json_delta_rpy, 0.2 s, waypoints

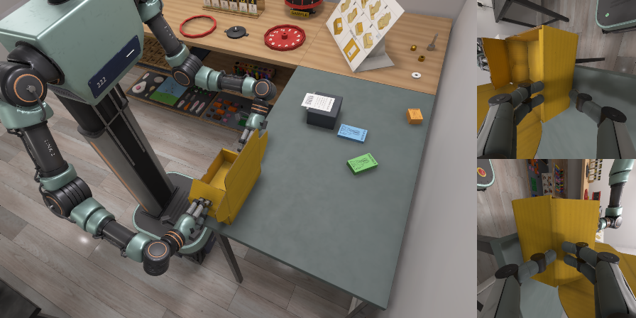R 443 -184 901, 6 91 -41, 2 41 91, 9, tips 0 -9 138, 12 15 142, -12 18 143. L 472 74 884, -4 -76 -65, 5 65 -76, 38, tips 0 28 145, 12 -27 146, -12 -27 146. Base. Camera 811 -500 1764, -33 49 -81, 90 41 -11

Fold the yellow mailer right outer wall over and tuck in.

{"right": {"position": {"x": 0.2, "y": 3.8, "z": -9.8}, "rotation": {"roll": -6.3, "pitch": 1.2, "yaw": -0.1}, "grip": 0.17, "thumb": {"thumb_x": 0.0, "thumb_y": -16.0, "thumb_z": 8.0}, "index": {"index_x": 0.0, "index_y": 9.0, "index_z": 5.0}, "middle": {"middle_x": 0.0, "middle_y": 6.0, "middle_z": 4.0}}, "left": {"position": {"x": -2.6, "y": 0.9, "z": -11.0}, "rotation": {"roll": 1.4, "pitch": 0.6, "yaw": 0.0}, "grip": 0.18, "thumb": {"thumb_x": 0.0, "thumb_y": 0.1, "thumb_z": 0.0}, "index": {"index_x": 0.0, "index_y": 15.4, "index_z": -3.0}, "middle": {"middle_x": 0.0, "middle_y": 11.1, "middle_z": -1.8}}, "base": {"forward": 0.0, "left": 0.1, "turn_left": 0.0}}
